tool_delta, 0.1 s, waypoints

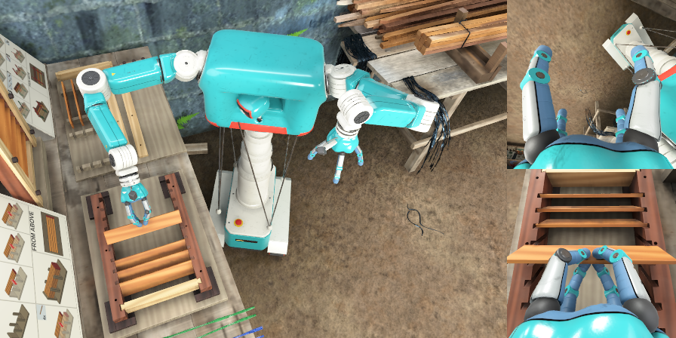R -287 1148 607, 26 70 -66, -84 51 21, 9, tips 0 -12 123, 11 0 123, 0 10 123, -10 0 123. L 294 910 702, 0 100 0, -99 0 10, 126, tips 0 73 123, 73 0 123, 0 -73 123, -73 0 123. Base. Camera 1253, 5 81 58, 100 -6 0

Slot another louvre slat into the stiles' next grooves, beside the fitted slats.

R500499505500500500491t500508496i486500493m500488493r513500493 L499500500500500499500 B500500500
